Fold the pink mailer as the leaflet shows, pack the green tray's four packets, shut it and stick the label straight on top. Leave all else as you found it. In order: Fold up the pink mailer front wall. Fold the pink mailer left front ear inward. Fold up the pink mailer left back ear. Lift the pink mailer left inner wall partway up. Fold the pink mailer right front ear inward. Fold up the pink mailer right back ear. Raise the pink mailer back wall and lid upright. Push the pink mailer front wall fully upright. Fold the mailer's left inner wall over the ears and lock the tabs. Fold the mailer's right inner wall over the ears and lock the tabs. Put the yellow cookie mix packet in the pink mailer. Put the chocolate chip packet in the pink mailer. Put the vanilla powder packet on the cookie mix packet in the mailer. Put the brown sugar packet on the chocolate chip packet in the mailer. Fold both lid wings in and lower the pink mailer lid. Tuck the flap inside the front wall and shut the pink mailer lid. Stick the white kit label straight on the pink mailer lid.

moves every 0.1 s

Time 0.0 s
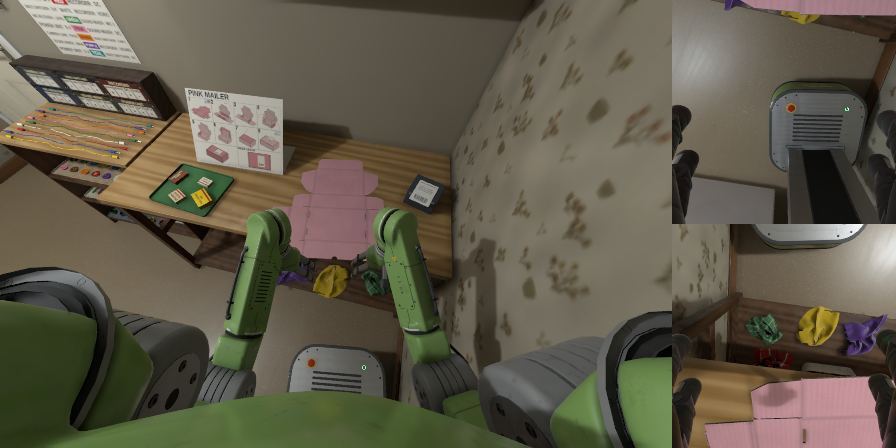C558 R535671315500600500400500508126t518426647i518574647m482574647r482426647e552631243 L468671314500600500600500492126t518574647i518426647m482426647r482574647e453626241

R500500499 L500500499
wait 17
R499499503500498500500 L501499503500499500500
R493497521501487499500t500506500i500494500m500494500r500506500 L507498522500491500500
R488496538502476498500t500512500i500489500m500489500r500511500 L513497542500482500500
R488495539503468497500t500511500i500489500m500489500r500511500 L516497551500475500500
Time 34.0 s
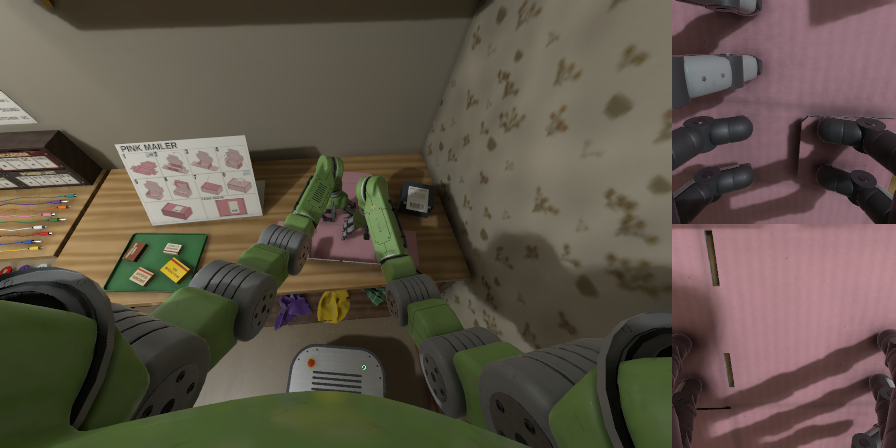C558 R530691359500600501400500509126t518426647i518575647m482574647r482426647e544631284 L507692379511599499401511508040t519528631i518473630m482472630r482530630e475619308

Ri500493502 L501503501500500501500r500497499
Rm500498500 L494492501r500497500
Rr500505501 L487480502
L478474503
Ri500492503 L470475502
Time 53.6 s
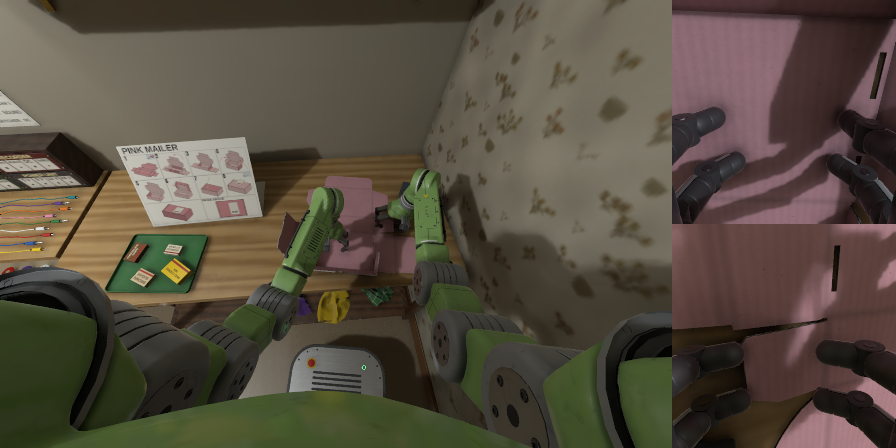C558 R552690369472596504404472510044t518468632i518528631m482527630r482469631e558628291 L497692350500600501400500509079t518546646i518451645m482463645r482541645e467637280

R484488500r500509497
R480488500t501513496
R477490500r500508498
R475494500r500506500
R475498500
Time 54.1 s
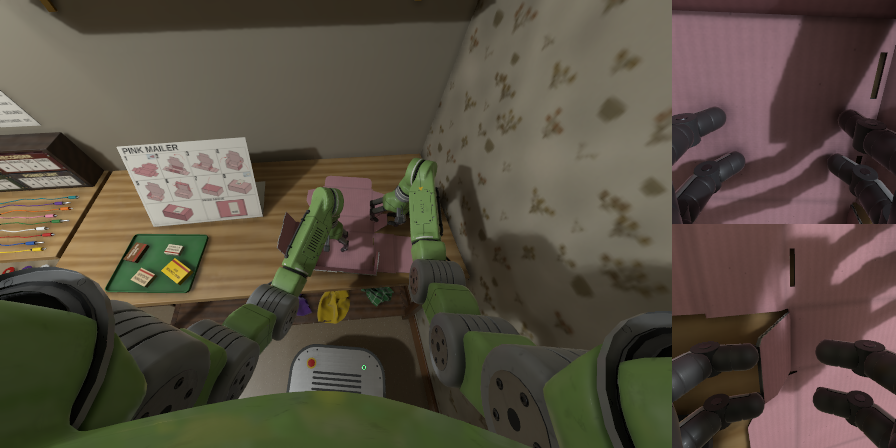C558 R545681371473596504404472510033t519479626i518528631m482527630r482480626e556626292 L498692351500600501400500509079t518546646i518451645m482462645r482542645e467637280

R476501500t500502502r500497505
R477505500t500498504r500493506
R476509500t500495506r500490507
R475514501499500499500t500492507r500487508
R475517502499500496500t500491505r500489505
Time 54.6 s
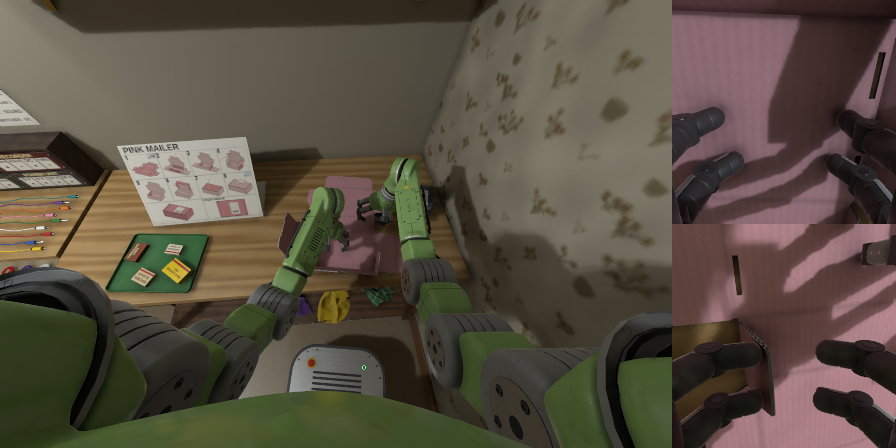C558 R534682371473596503404473510034t519477630i518528631m482527630r482475631e552626293 L498692351500600501400500509079t518545646i518450645m482462645r482541645e468637280

R475512504500500494500t500494503r500496500
R476516503499500493500t500495501r500500498
R478520503499500492500
R483522503499501492500
R488521502500501493500t500500499
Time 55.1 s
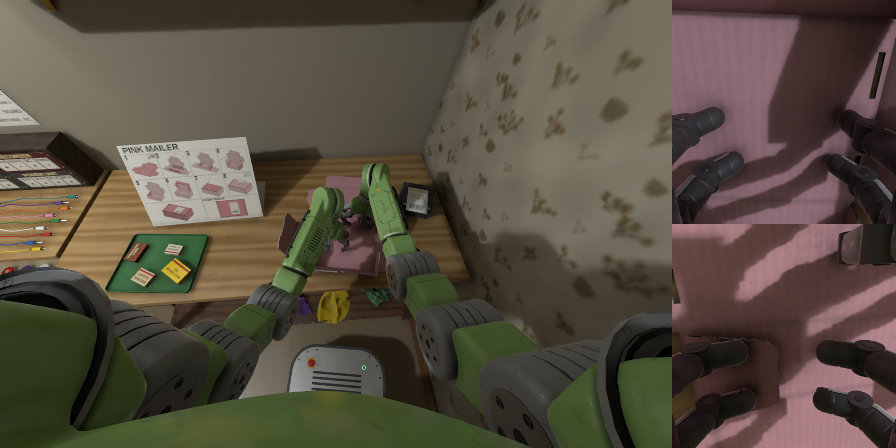C558 R523691372486599501402486511042t519470633i518528631m482527630r482472631e544624296 L498692350500600501400500509079t518545646i518450645m482462645r482541645e468637280

R494514502500500496500
R499504501t500501499
R506492500
R513479500t500501500
R522474499
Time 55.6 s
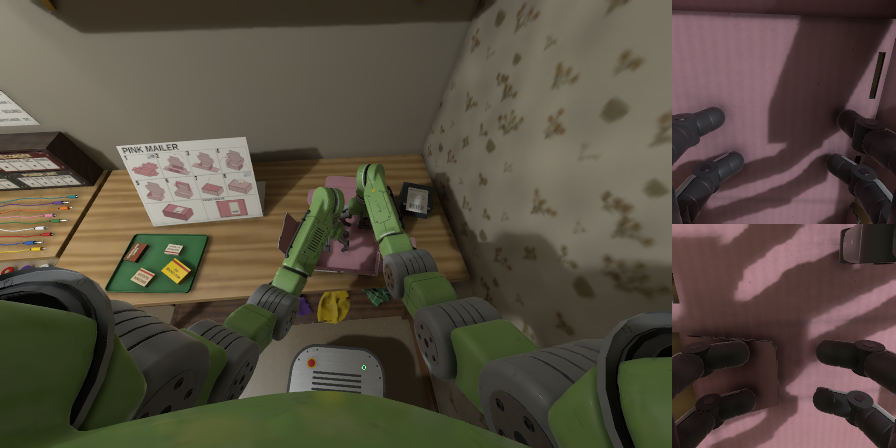C558 R523691372490599501401490511041t519471631i518528631m482527630r482472630e544624296 L498692350500600501400500509079t518545646i518450645m482462645r482541645e468637280

R528478497500500499500t500501499
R531489496499500497500t500501500
R530499495500500494500
R529502494504500492500
R526500493508500492500
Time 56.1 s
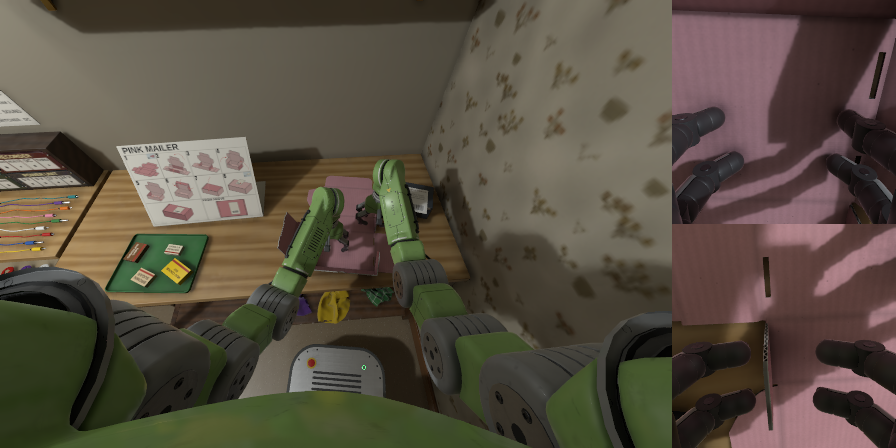C558 R538684369495600503401495511040t519472631i518528631m482527630r482472630e548627290 L498692350500600501400500509079t518545646i518451645m482462645r482541645e468637280

R517500496507500495500
R506501499
hold
hold
hold
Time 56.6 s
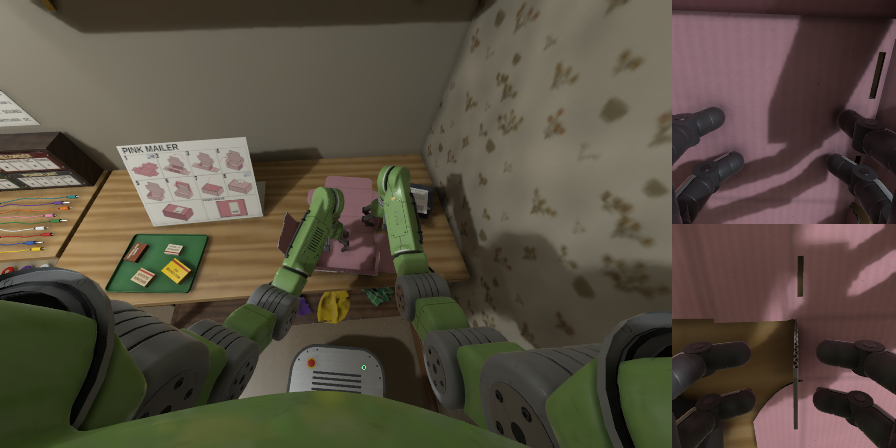C558 R544684368501599511401500510040t519472631i518528631m482527630r482472630e549630285 L498692350500600501400500509079t518545646i518451645m482462645r482541645e468637280

hold
Rt500500504i500493503m500493503r500507503
hold
Ri500493503m500493503r500507503
Rt500500502i500495503m500493503r500507503
Rt500500502i500498504m500493503r500507503
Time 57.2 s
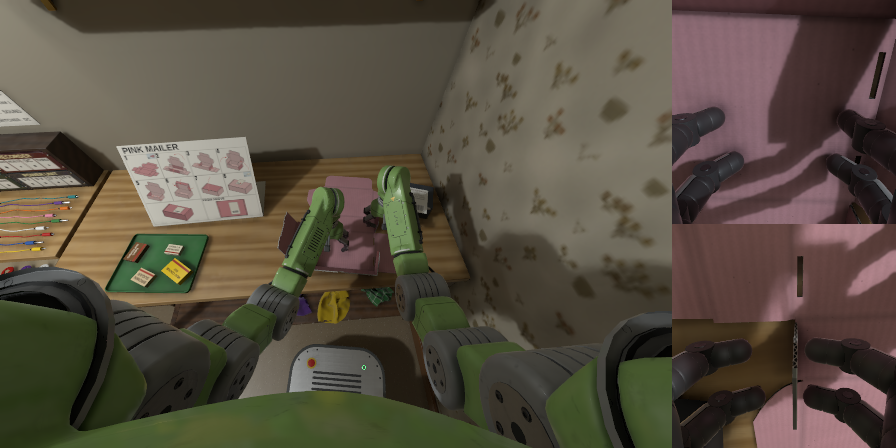C558 R544684368501599511401500510033t519472635i518521634m482520634r482479634e549630285 L498692350500600501400500509079t518545646i518451645m482462645r482541645e468637280

Ri500500504m500493503r500507503
Rt500499502i500503504m500493502r500507502
Ri500504504m500493502r500507502
Rt500498502i500505504m500492502r500508502
Ri500505504m500491500r500509500
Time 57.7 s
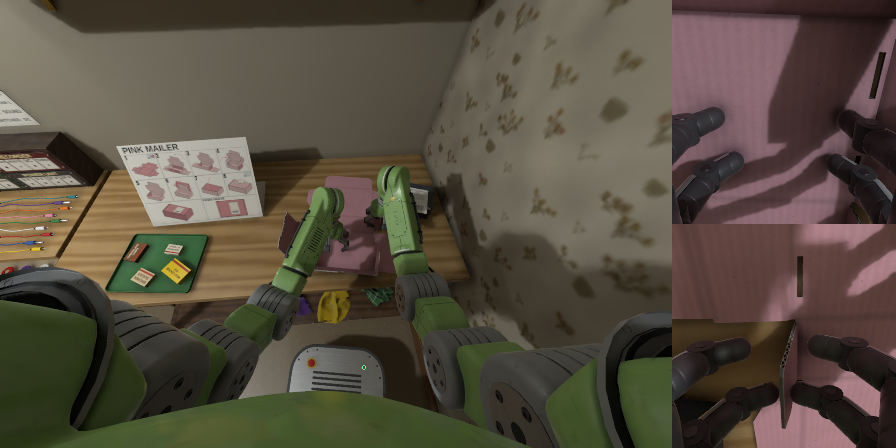C558 R544684368501599511401500510038t519471638i518524641m482510638r482489638e549630285 L498692350500600501400500509079t518545646i518451645m482462645r482541645e468637280

Ri500505503m500490498r500510498
Rt500499502i500505503m500489496r500511496
R499500501t500495504i500505503m500489496r500512496
R494497499t500488507i500505503
R490494496t500489506i500504502r500511495
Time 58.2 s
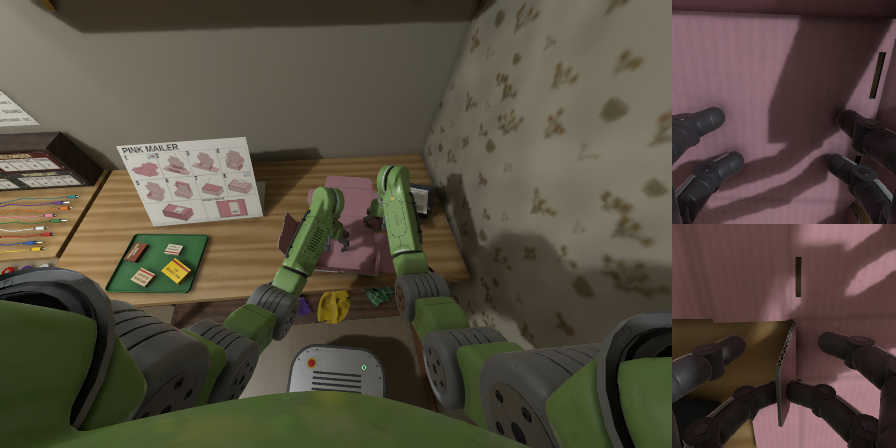C558 R543683367501599511401500510052t519465643i518532646m482507640r482493640e549630285 L498692350500600501400500509079t518545646i518451645m482462645r482541645e468637280

R492493490500499500500m500489494
R496494484m500488494
R497496480
R497498478
R497503477
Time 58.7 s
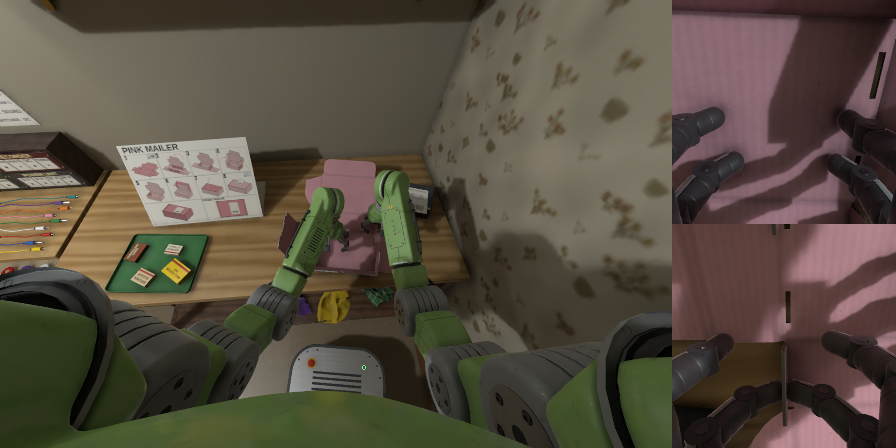C558 R541680359501599511400500510061t519457647i518534647m482507641r482493640e549633277 L498692350500600501400500509079t518545646i518451645m482462645r482541645e468637279

R497506478
R498509480
R498510482
R498512485
R498513487
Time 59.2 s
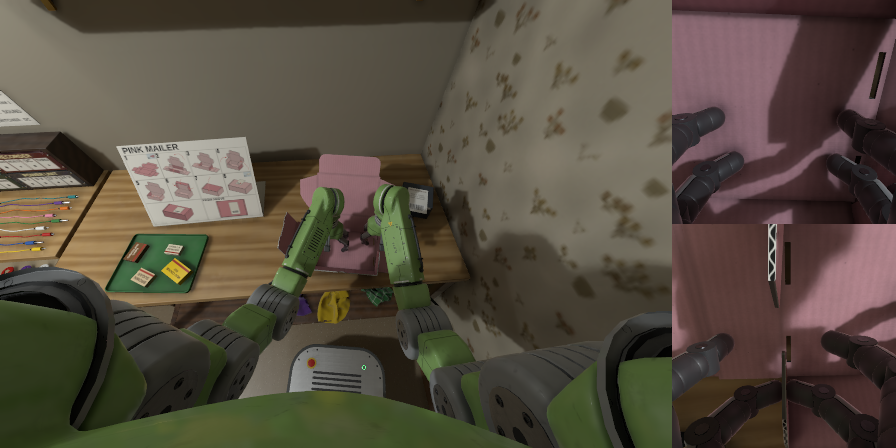C558 R540683350501599512400500510061t519457647i518534647m482507640r482493640e549637268 L498692350500600501400500509079t518545646i518451645m482462645r482541645e468637280

R499513489
R499513491
R499512493
R499510496
R499507498
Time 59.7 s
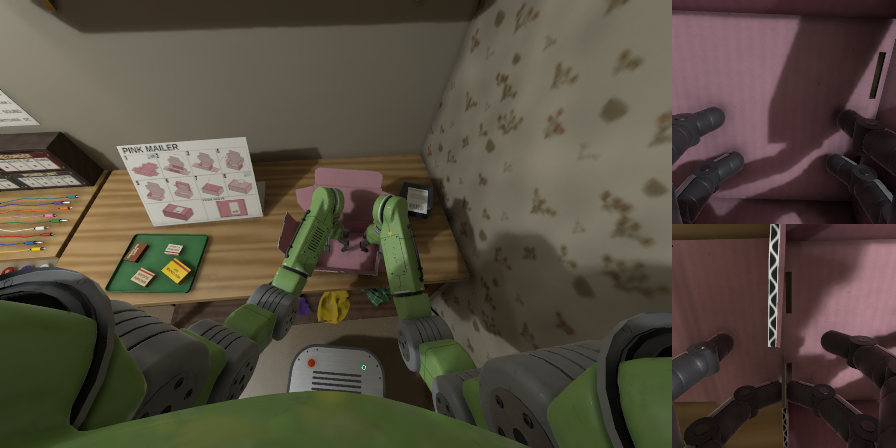C558 R539687345501599512400500510061t519457647i518534647m482507640r482493640e550639264 L498692351500600501400500509079t518545646i518451645m482462645r482541645e468637280

hold
R500504500
hold
L496516495t500494498i500507501m500499501r500494494
L500497496t500484497i500522500m500513499r500480491
L505475494t500472493i500539494m500530493r500466484
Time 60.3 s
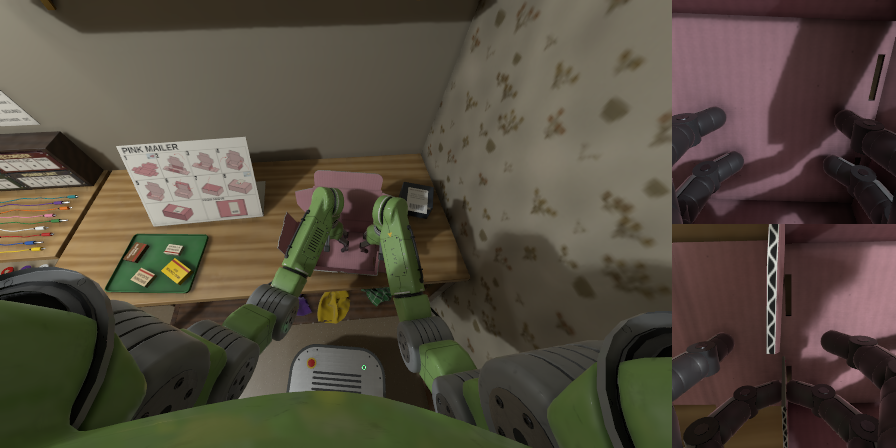C558 R539688345501599511400500510061t519457647i518534647m482507640r482493640e550639263 L498692349500600500400500509068t518539645i518456646m482463646r482534641e468637279

L512455492t500469489i500547486m500542485r500464481
L515452482501501500500t500479489i500534488m500531485r500477487
L515466465503501500500t500519500i500478498m500475499r500527508
L512483455505500500500
L506495469t500524503
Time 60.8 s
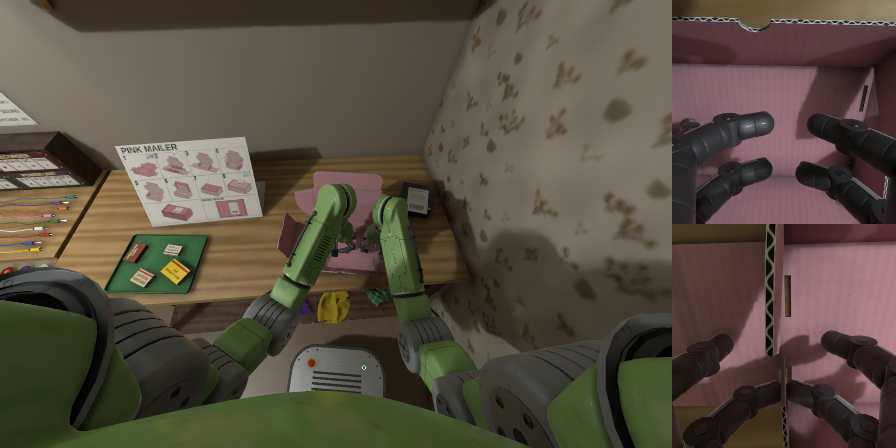C558 R539688344501599511400500509061t519457647i518534647m482507640r482493640e549639262 L505674336500600505400500509037t518530639i518477639m482476639r482525637e467635269

L501499488m500486500
Lr500504500
hold
L500500500
hold
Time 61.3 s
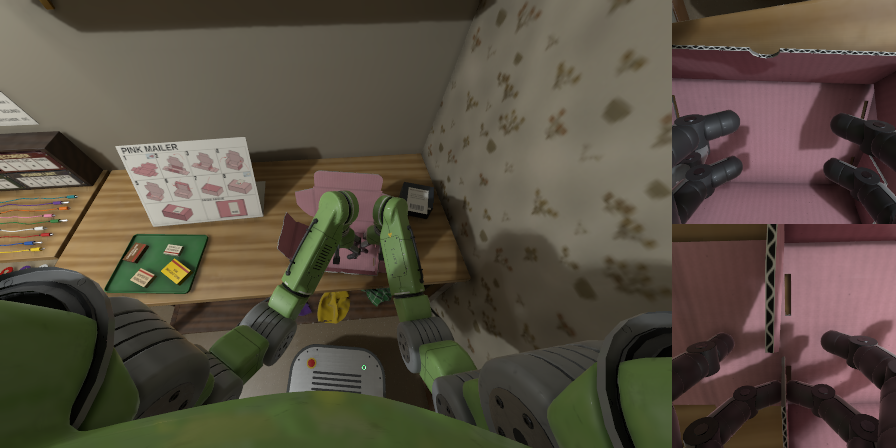C558 R539688344501599511400500510061t519457647i518534647m482507640r482493640e550639262 L505674333500600505400500509060t518538638i518462639m482462639r482538639e467636268

R500499499500500500500
hold
hold
hold
hold
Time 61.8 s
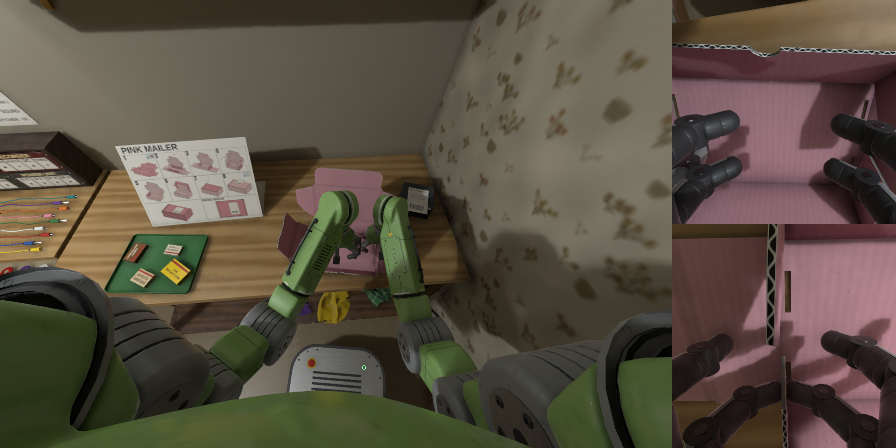C558 R539687344501599512400500510061t519457647i518534647m482507640r482493640e550639262 L505674333500600505400500509060t518538638i518462639m482462639r482538639e467636268

R501505497499500500500 L504498474504500500500
R502506496 L507498449507501499500
R501505496 L508500440508501499500
L508506446507500499500
L506521468
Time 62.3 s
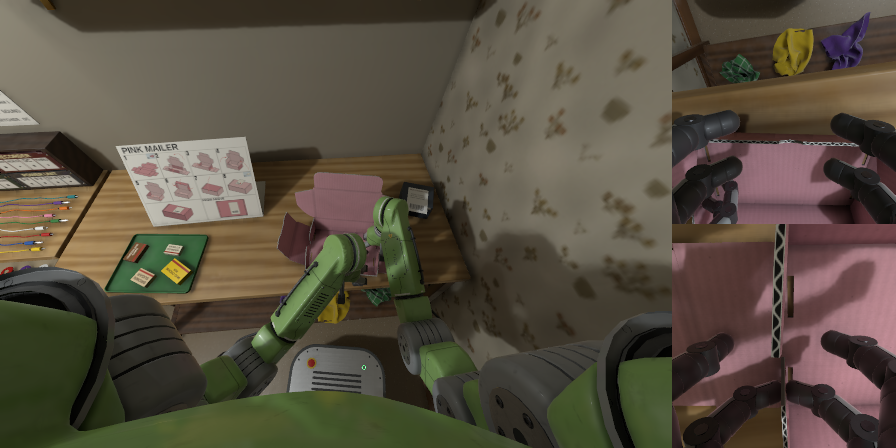C558 R540688344501599511400500509061t519457647i518534647m482507640r482493640e550639262 L509675311502599517400500510060t518538638i518462639m482462639r482538639e458640251

L503533491501500500500
L502526511
L502510522
R501503499 L503500526
L503498525
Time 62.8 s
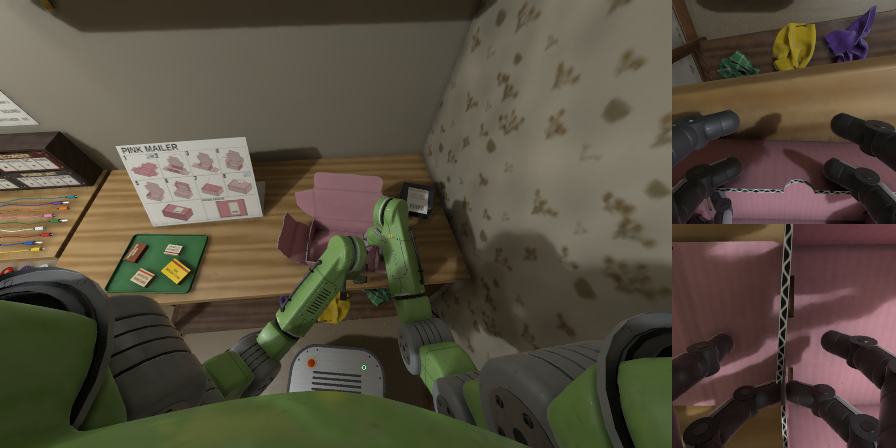C558 R540688344501599511400500509061t519457647i518534647m482507640r482493640e550639262 L510683318502599517401500510060t518538638i518462639m482462639r482538639e459643252

L501499515
L500500505
hold
hold
Rt500510500i500490500
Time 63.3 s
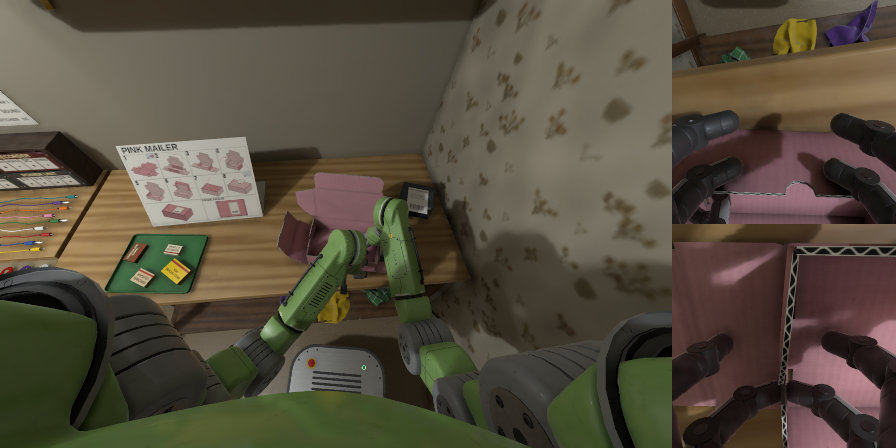C558 R540688344501599511400500509060t519458647i518534647m482507640r482493640e550639262 L510683321502599517401500510060t518538638i518462639m482462639r482538639e461643254

Rt500519501i500490501
R500501499499500500500t500525497i500483496
Rt500526495i500483495
Rt500525493i500484495 Lm500499500
R500502498t500521493i500484494
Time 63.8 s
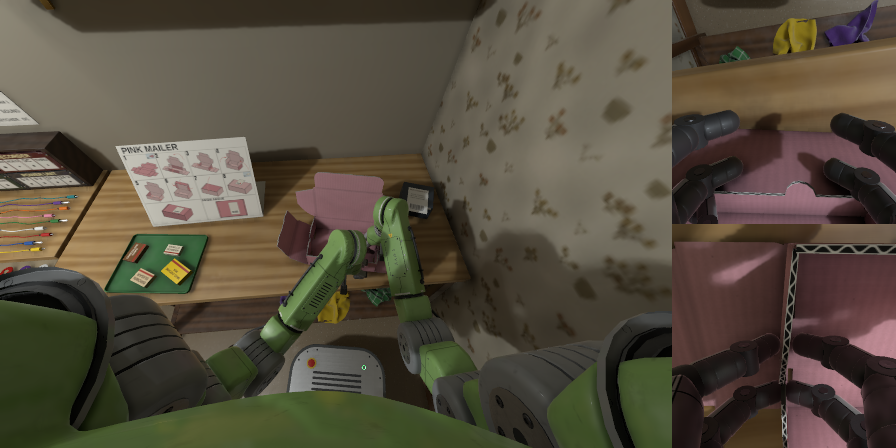C558 R540688344501599511400500509002t519494642i518512642m482507640r482493640e550639262 L510683321502598517401500510060t518538639i518462639m482462639r482538639e461643254

Rt500519493i500485493
Rt500520491i500485492
Rt500519491
hold
Rt500511492i500482491
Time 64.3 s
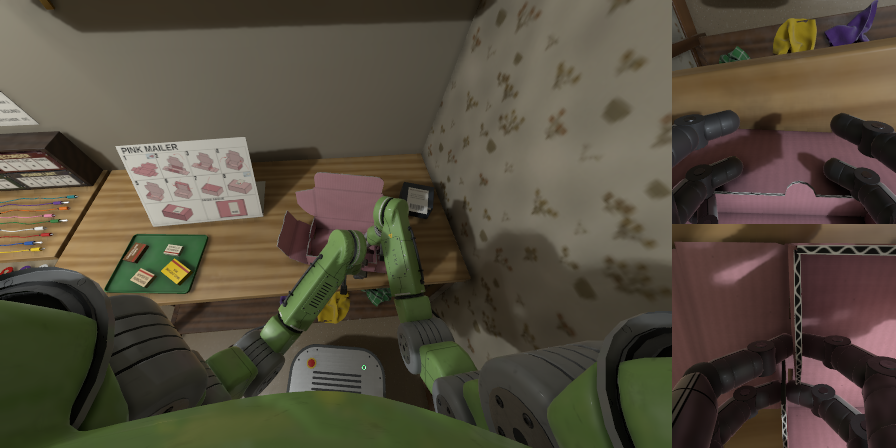C558 R540688344501599511400500509000t519502642i518515643m482507640r482493640e550639262 L510683321502598517401500510060t518538638i518462639m482462638r482538639e461643254

Ri500481491
L499497498t500498497i500502496m500502496r500498496
L496484486500501500500t500495494i500508492m500505494r500492492
L491471476500502500500t500495494i500504493m500505493r500496493
L475473482i500504495m500505495r500496495
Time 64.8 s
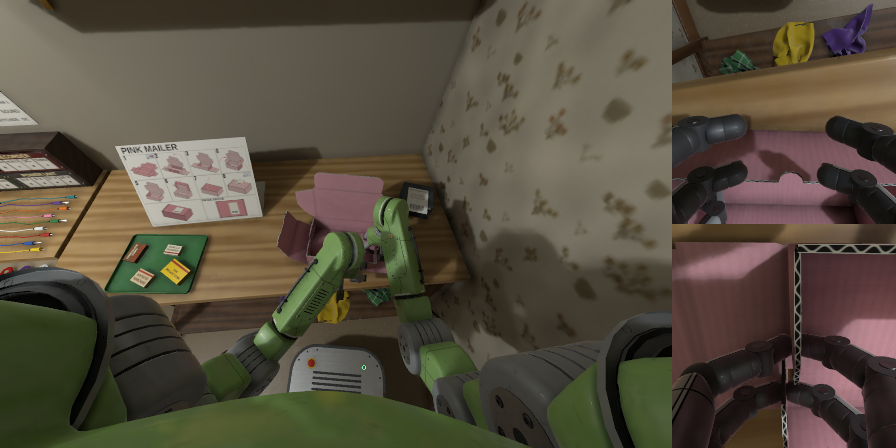C558 R540688343501599511400500509000t519501641i518514642m482507640r482493640e550639261 L507675315502598518401500512049t518533633i518468632m482467632r482532632e458642251

L458481495i500503498m500504497r500497498
L448491503t500499498i500504499m500504499r500496499
L444497506t500498499
L443500507500500501500t500497499
L443500508t500496500
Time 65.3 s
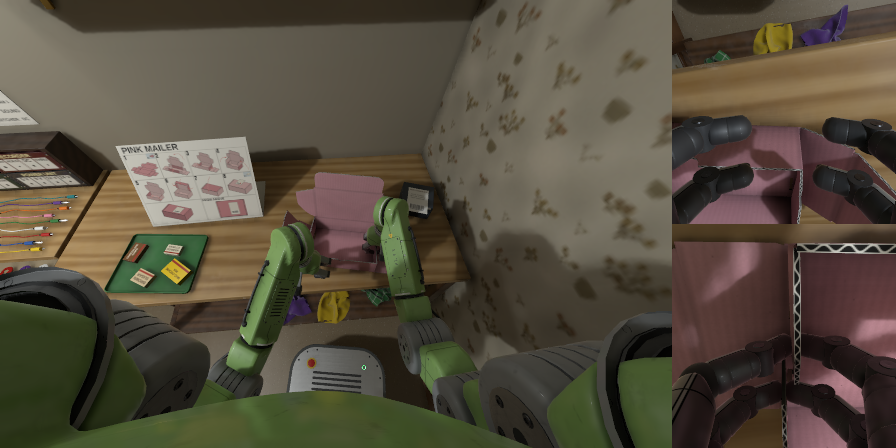C558 R540688344501599511400500509000t519500641i518514642m482507640r482493640e550639262 L480672318503598517401501512043t518531631i518472630m482472630r482528630e452640242

L444500507t500499500i500503499m500503499r500497499
L443500507t500498500i500500501m500501500r500500501
L443499507i500500501r500501500
L443500508i500499501m500499501
L446501514r500501500
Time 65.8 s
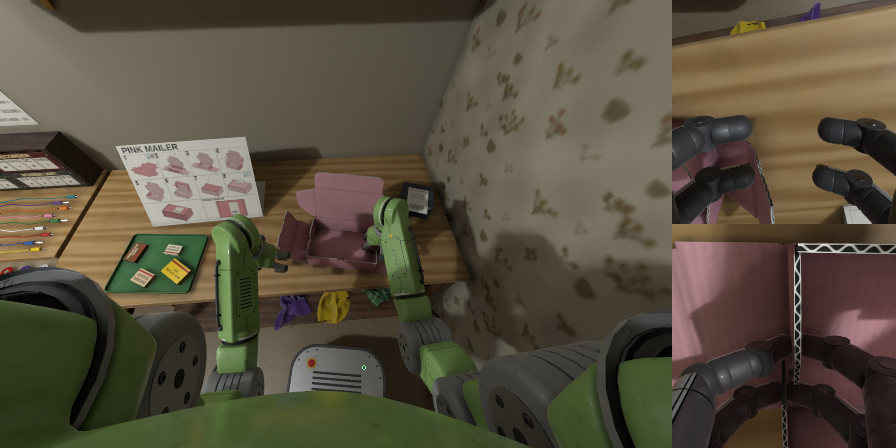C558 R540688344501599511400500509000t519500641i518514642m482507640r482493640e550639262 L450672323503598517401501512040t518528631i518472631m482473631r482528630e455639240

L452503522
L468506535
L485510547
L498511554
L505511555
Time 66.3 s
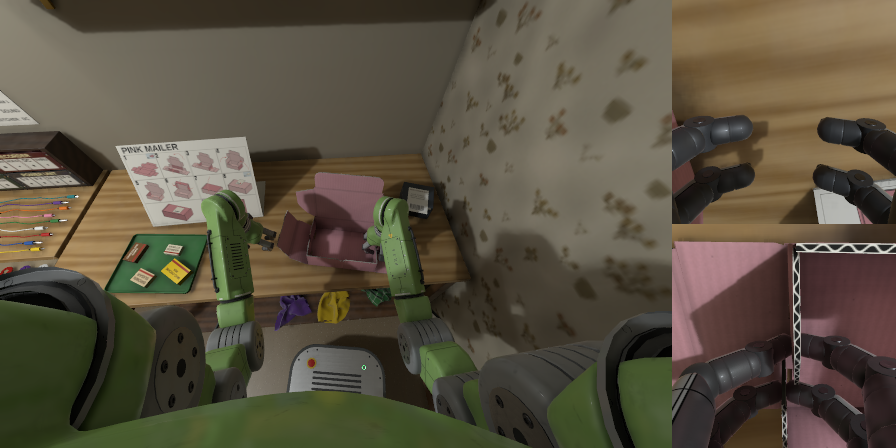C558 R540688344501599511400500509000t519500641i518514642m482507640r482493640e550639262 L439676345502599517401500512040t518528631i518472631m482472631r482528631e452639260

L510510554
L514508549
L529499530
L545489508
L551483496
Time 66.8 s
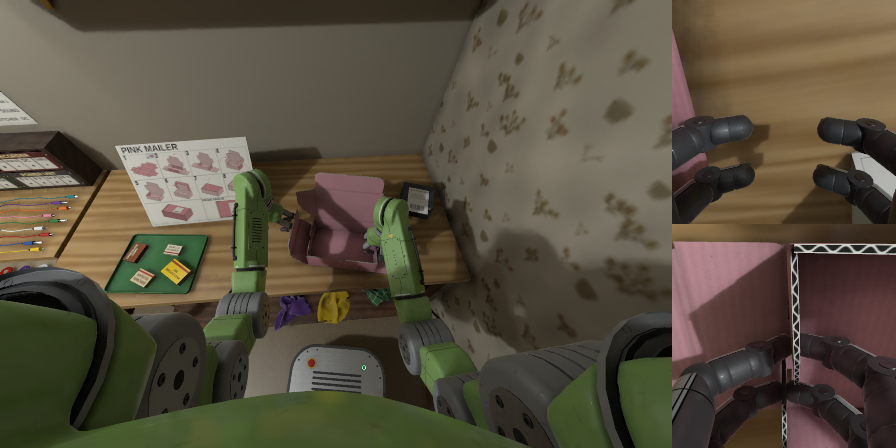C558 R540688343501599511400500509000t519500641i518514642m482507640r482493640e550639261 L454676361502599517401500512040t518528631i518472631m482472631r482528631e454637276

L550482494
L546487494i500500499
L544493495
L539500495
L534504496i500498500
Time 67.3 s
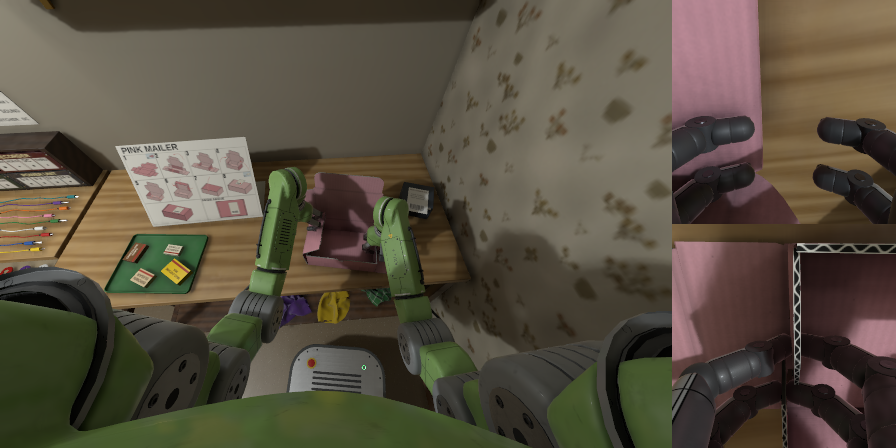C558 R540688343501599511400500509000t519500641i518514642m482507640r482493640e550639261 L477672358501598518401499512039t518528631i518474630m482472631r482528631e460636276

L528508496
L524510496
L517513497i500498501
L510515498i500497502
L506518498
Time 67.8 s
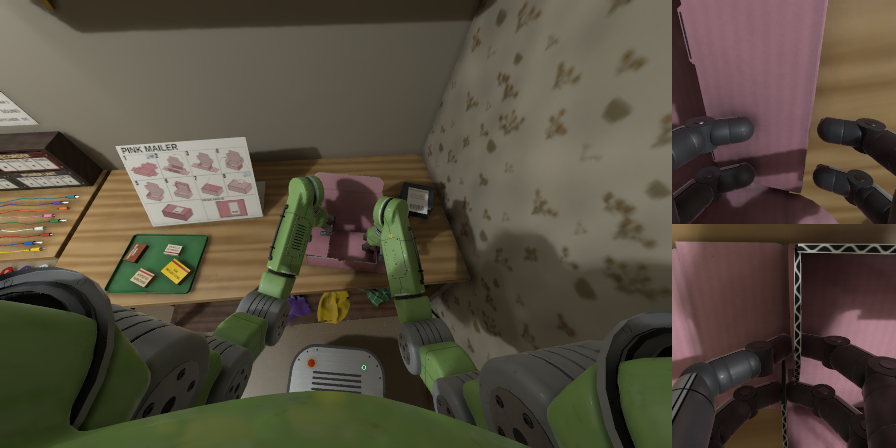C558 R540688343501599511400500509000t519500641i518514642m482507640r482493640e550639261 L486679357502598517401500512039t518528631i518473629m482472631r482528631e463637275

L503518499i500496503
L499519500
L497519500
L498512499
L499504499
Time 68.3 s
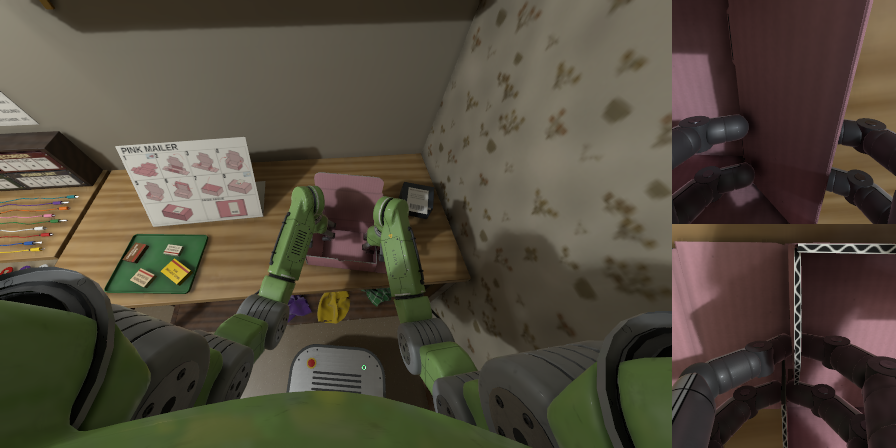C558 R540688343501599511400500509000t519500641i518514642m482507640r482493640e550639261 L486687357502598517401500512043t518528631i518469632m482472631r482528631e463639274

Li500501500
hold
Lt500497500i500497501m500503500r500497500
L498501500499500500500t500495500i500498500m500505500r500495500
L497501500498500500500t500498500m500505500r500495500
L497501500497500500500t500502500m500501500r500495500
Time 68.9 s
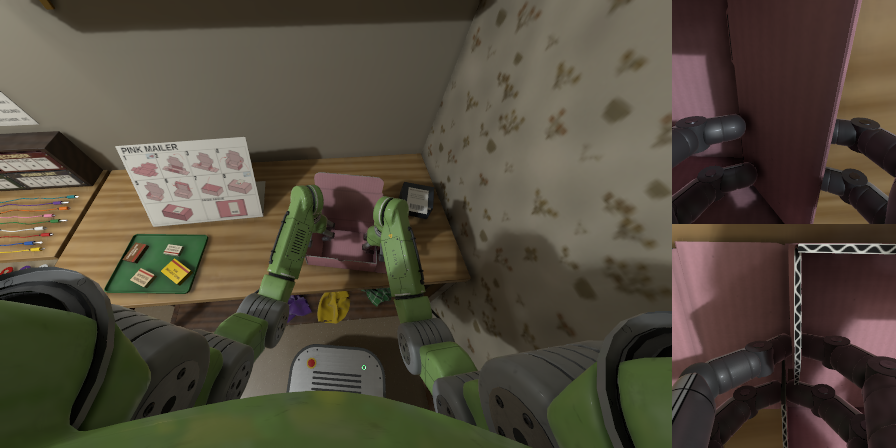C558 R540688343501599511400500509000t519500641i518514642m482507640r482493640e550639261 L485687357502599515401500512042t518525631i518468632m482474631r482524631e463639274

L496500500497500500500t500502500r500499500
L495500500497500500500t500498499i500506499m500507497r500495498
L495501500497500500500
L495501500497500500500t500497499i500506498m500508497r500496498
L496501500498500500500t500497499i500504498m500507498r500496499
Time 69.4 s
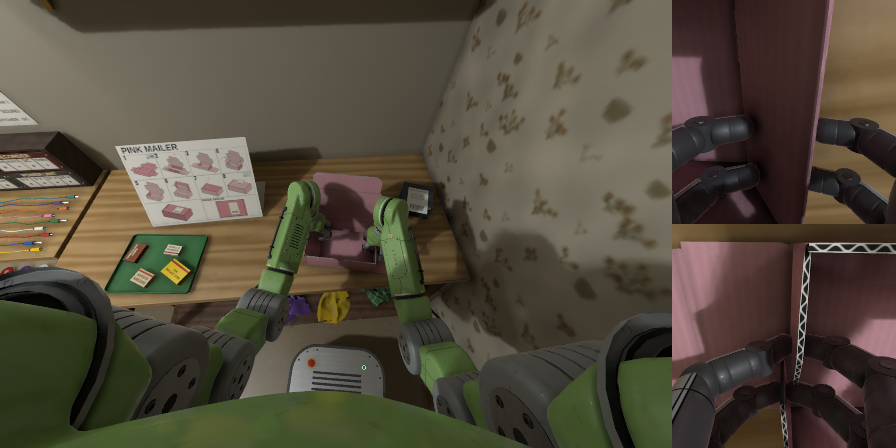C558 R540688343501599511400500509000t519501641i518514642m482507640r482493640e550639261 L483688357503600510401501512035t518524630i518473630m482476630r482520629e463638277

L498505500499500500500m500507498
L499509499t500498500i500502499
L499511499t500498500i500502499m500506499r500498500
L499513499
L498510499i500502500r500497500
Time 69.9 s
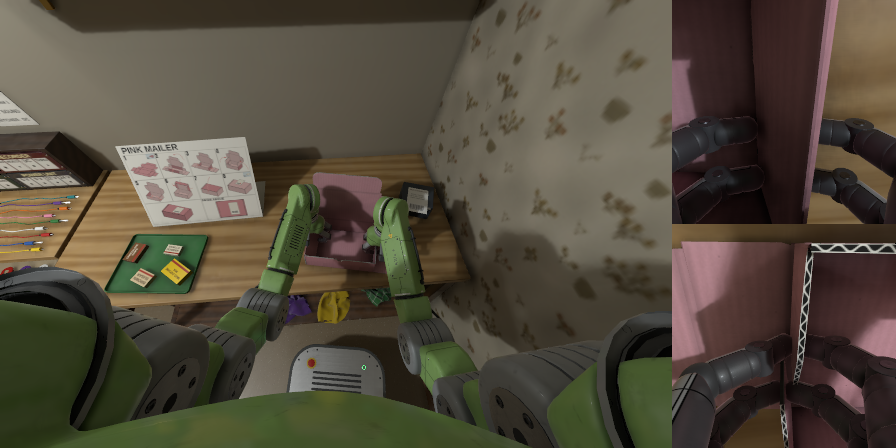C558 R540688344501599511400500509000t519501641i518514642m482507640r482493640e550639262 L483692358503600509401501512029t518521629i518476629m482479629r482518629e462638278

Lt500498499i500502499m500506499r500496499
Li500503499m500507498
Lt500498499i500503499m500508498r500495498
Rt500510494i500484493m500490496r500509496 L499502498499500500500i500503499m500509498r500495498
Rt500504497i500493497m500496498r500504498 Lt500498499i500503499m500509497r500494497
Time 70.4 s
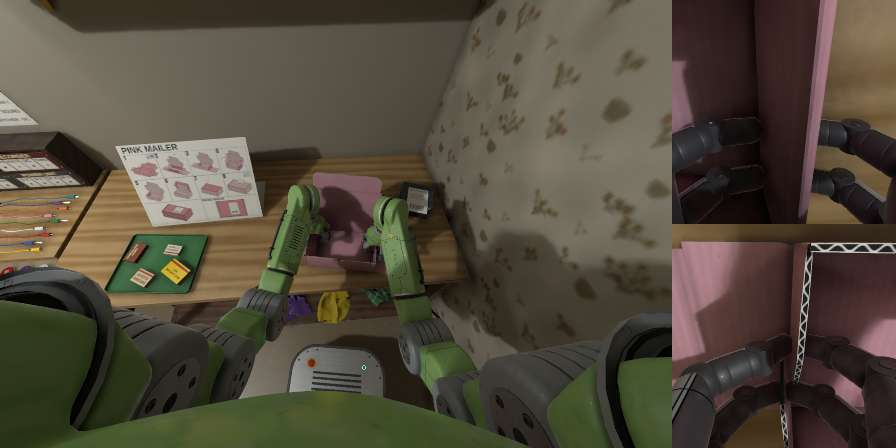C558 R540688343501599511400500509000t519500641i518514642m482507640r482493640e550639262 L483692357503600509401502512023t518519628i518479628m482480629r482516628e462638277

Rt500499500i500501500m500501500r500499500 Li500503499m500510497
Rt500499501r500499500 Lt500498499i500503499m500510496r500493497
Rt500499501i500502500m500502500r500498500 Li500504499m500511496r500492497
Rt500498501i500502499m500502499r500498499 Lt500498499i500504498
Rt500487504i500503496m500505497r500495497 Lt500497499i500505498m500511495r500491496
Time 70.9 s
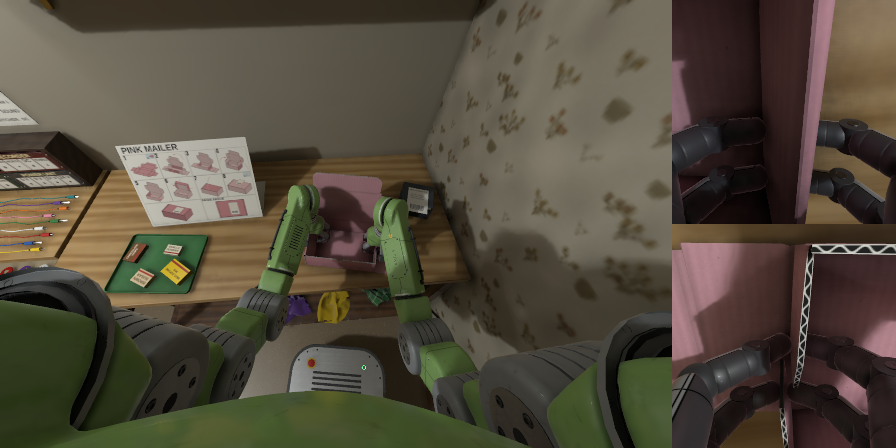C558 R540689343501599510400500509003t519497643i518517642m482509640r482490640e550639261 L483693357503600509401502512020t518517627i518481627m482482629r482516628e462638277

Rt500464507i500512495m500516496r500487496 L500501499m500512494r500490496
Rt500457506i500517491m500520495r500475496 Lt500497499i500505498m500513494
Rt500456502i500525505m500530507r500470507 Lt500497499i500506497m500513493r500489495
R500486500t500462499i500523509m500527510r500473510 Lt500497499m500514493
R500465500t500474498i500524510m500527510r500475509 Lt500496499i500507497m500514492r500488495
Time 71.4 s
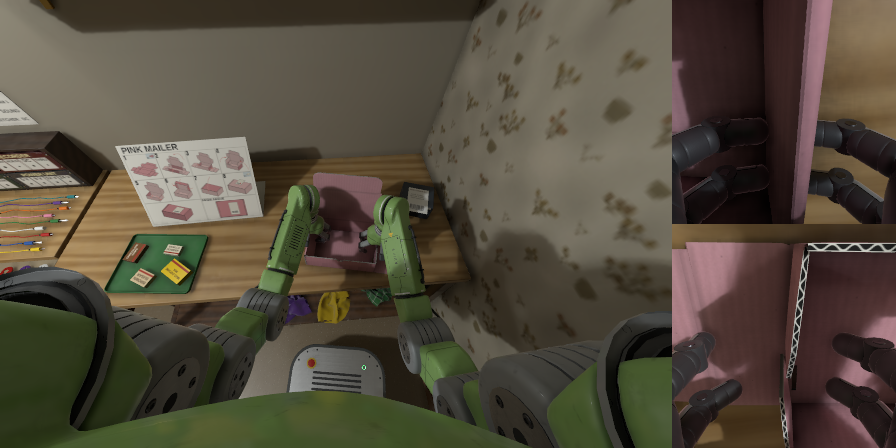C558 R540685343501599510400500509091t519437649i518544644m482543645r482456645e550639262 L483693357503600509401502512016t518515627i518483627m482484629r482515627e462638277

R493456498499500500500t500485497i500519504m500521503r500480503 Lm500514492r500487495
R483460495498501501500t500495498i500520501m500521501r500479501 Lt500496498i500507496m500514491r500487494
R469474492496501502500t500496499i500515501m500516501r500484501 Lm500515491
R458489489495501503500t500499500i500515500m500515500r500485500 Lt500496498i500508495m500516490r500487494
R451499488494501503500t500499500i500508500 Li500509495m500517489r500487494
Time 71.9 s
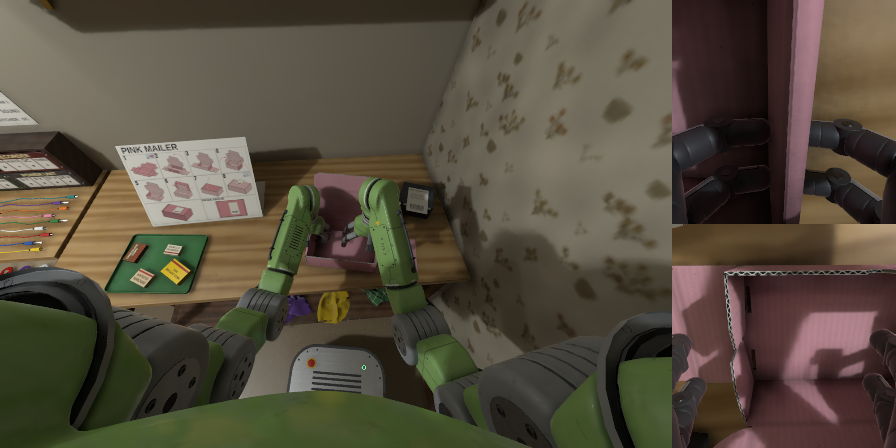C558 R525671340498600505401497511126t519427647i518571647m482571647r482428647e546634266 L483693357503600509401502512013t518513626i518484626m482485629r482513626e462638277

R450502487494501503500t500499500i500505500 Lt500496498i500509495r500486493
R463501490496500503500 Lt500496498i500509495m500517488r500486493
R483500494498500502500 Li500510494m500518488r500485493
Lt500495498m500518487
Rt500501500 Li500511493m500519486r500485492
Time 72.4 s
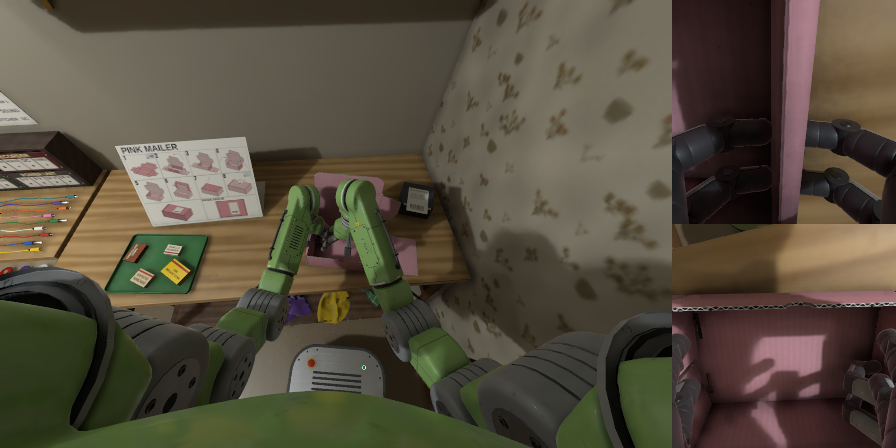C558 R513671336495600500401495512126t519425647i518574647m482574647r482426647e542633268 L483693357503600509401502512011t518512626i518486626m482486628r482512626e463638277

Li500511493m500519486r500484492
Lt500495498i500512493
Lm500520485
R500498497 Lr500484492
R501498497 Li500512492
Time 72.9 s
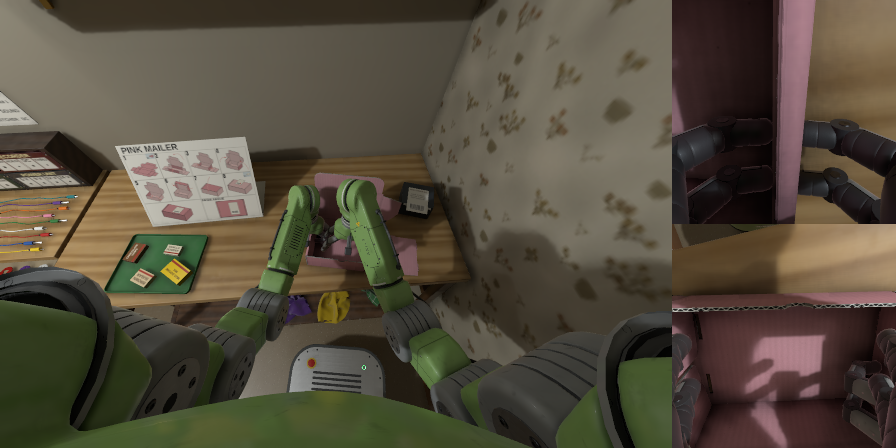C558 R513671336495600500401495512126t519426647i518574647m482574647r482426647e542633268 L483693357503600508401501512009t518512626i518486626m482486628r482512626e463638277

hold
hold
R497522499 L500499499500500498500m500520484
R493543499500501500500 L500499499500501496500
R489546500 L500500499500501495500
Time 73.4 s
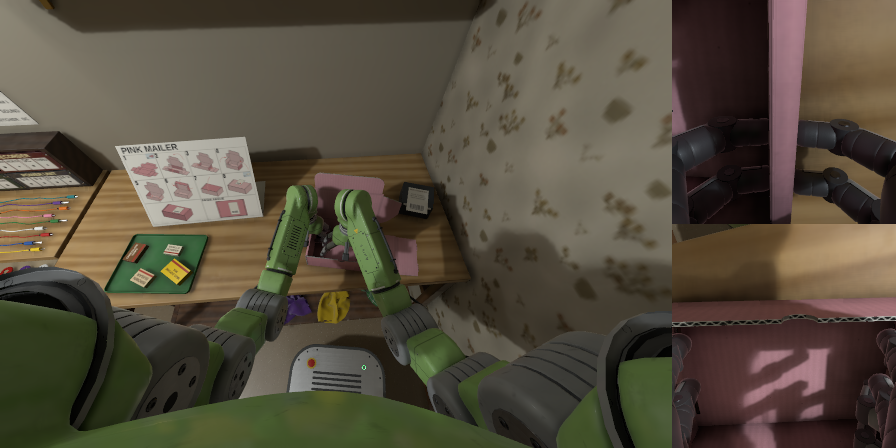C558 R511683336495600499401496513126t519426647i518574647m482574647r482426647e542636267 L483693357506599508401505513009t518512626i518486626m482487628r482511626e462638277

R485537501 L500499499499501495500
R480521501 L500499499499500495500
R479509500 L500499500500500495500
R486506500 L500499499500501495500r500485493
R495510500501500501500 L500499499500501495500
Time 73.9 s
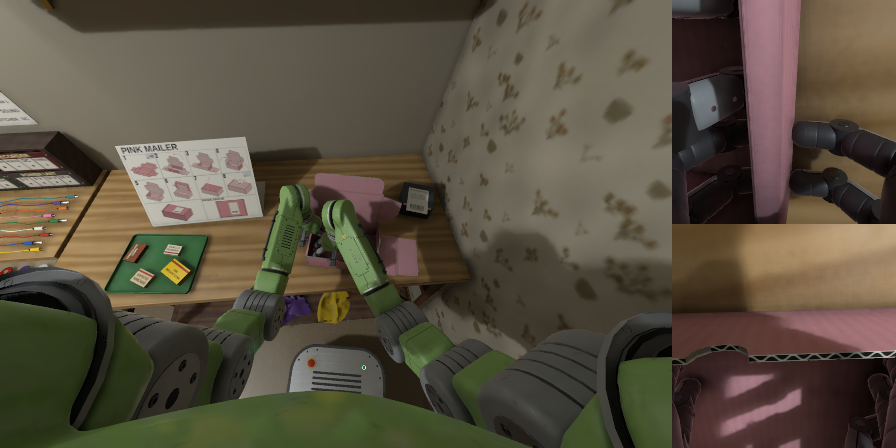C558 R503692337496600500401496513126t519426647i518573647m482573647r482425646e539638268 L484693357514599507402513514009t518511625i518487626m482487628r482511625e461639277

R500513499 L501499499
R501516498t499501500m500502499
R502516498i500503498m500503499r500503501
Rt499504502 Lm500519484
R504514497t499505502i500505497m500505498r500506502
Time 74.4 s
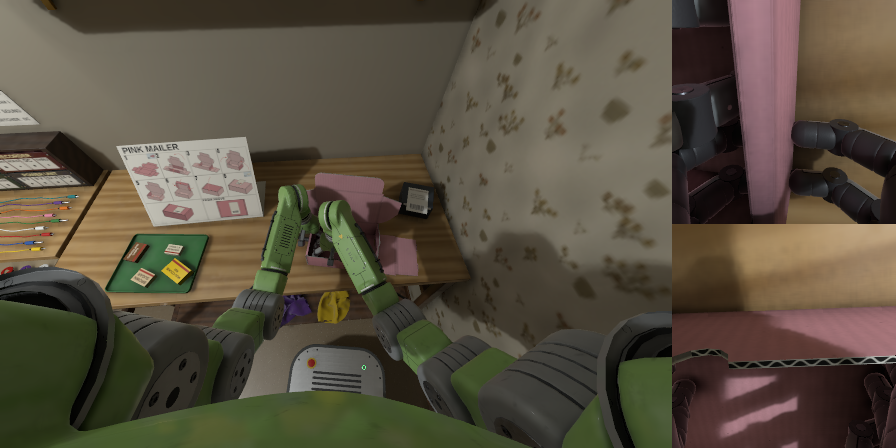C558 R502693339498600501401498514126t519422645i518571648m482571648r482422645e538638270 L484693358516599507402515514008t518511625i518487626m482488628r482511625e460639278

Rt498506503i500506498m500506498 Lt500497500r500485494
Rt498507503i500506498r500507503 Li500508494m500515488r500489495
Rt498507503i500507497m500506497r500507503 L502499499t500499500i500503498m500506496r500496499
Rt498508503i500507497m500506497r500507503 L502501500t500501500i500499500m500499500r500499500
Rm500507497r500508503 L502502500t500501500r500501500
Rt498508503i500507497 L501504500t500502500i500498500m500498500r500501500
Rt498508503i500508497r500508503 L501505500t500503500i500497500m500498500r500502500
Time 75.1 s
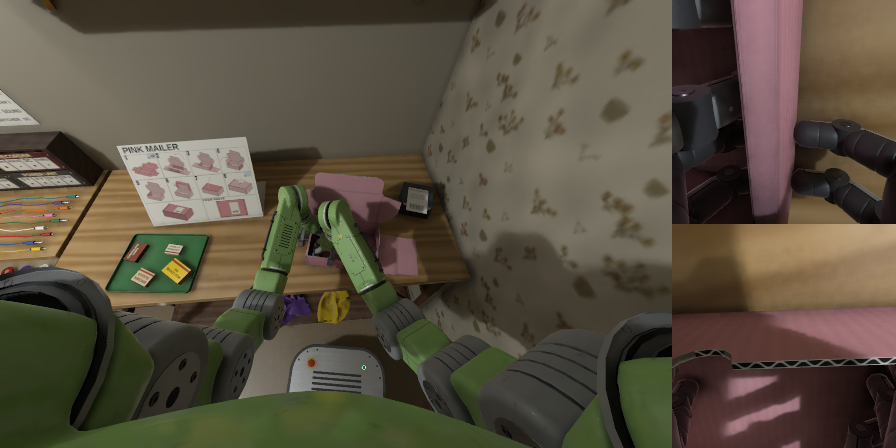C558 R503693339499600500401499514126t519424646i518572647m482573647r482424646e538638271 L484694358516598507402515514011t518513625i518486626m482487628r482513626e460639279

Rt498508503m500507497 L500502500t500504500i500496500m500496500r500503500
Rt498509503r500508503 L500492500500500501500i500498500m500497500r500504500
Ri500508497m500507497r500508503 L500482501500500503500m500497500r500502500
Rt498509504r500508504 L501476501500500504500t500503502i500498502m500497501r500503502
Rr500508504 L501476501500500504500t500503504i500497503m500497502r500503504
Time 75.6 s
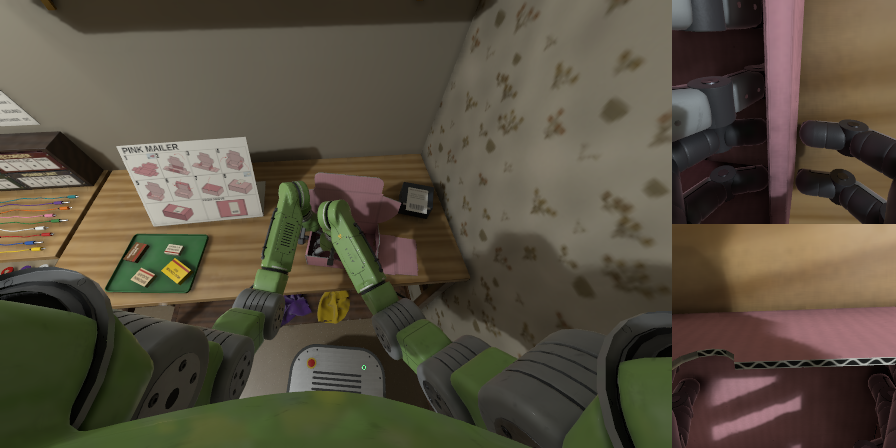C558 R503693339499600500401499514126t519425646i518573647m482574647r482425646e538637271 L484688358513599508402512514018t518517626i518483627m482482629r482516626e461638279

L500476501500500504500t500503504i500497503m500497502r500504504
Rt498509503i500508497m500507497r500508503 L500477501499500504500t500502503
L501480501498499506500i500498501
L502484501497499507500t500501501i500499501r500501501
Rt498509503r500508503 L502490501i500499501r500501501
